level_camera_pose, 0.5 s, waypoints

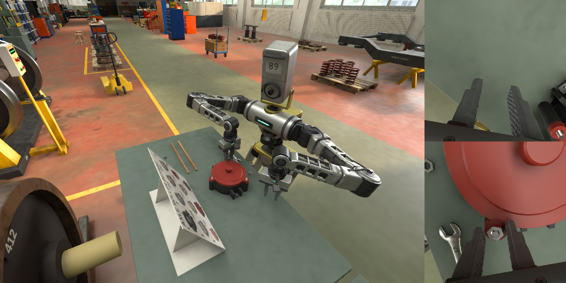R 92 686 823, 0 100 0, -84 0 -54, 26. L 247 653 539, 0 100 0, -87 0 49, 32. Base. Camera 774, 0 58 82, 100 0 0
R523671456500600500416500446026 L562663385500600500413500549032 B500500500

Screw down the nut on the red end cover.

R523671456500600500400500508013
